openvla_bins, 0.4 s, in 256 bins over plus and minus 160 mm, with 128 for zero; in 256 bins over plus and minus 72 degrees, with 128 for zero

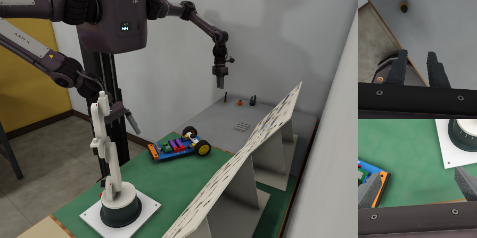R -185 71 739, 50 85 14, -65 48 -59, 105. L 254 -201 1335, 9 92 38, 34 33 -88, 28. Base. Camera 546, 0 -89 -45

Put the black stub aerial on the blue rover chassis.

125 132 124 129 140 131 244 160 134 160 133 94 121 64 128 128 128
